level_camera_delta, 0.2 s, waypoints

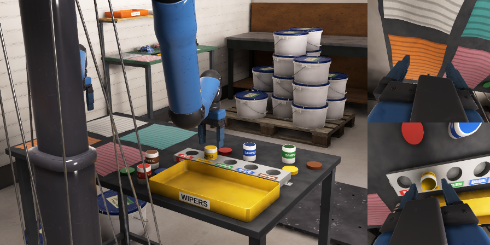R 82 552 1533, 0 100 0, 81 0 -59, 64. L -440 488 1851, 0 100 0, 80 0 -60, 94. Base. Camera 1485, -1 30 96, 100 3 0

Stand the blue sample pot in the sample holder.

R523479506500500500500 L500500500 B500500500
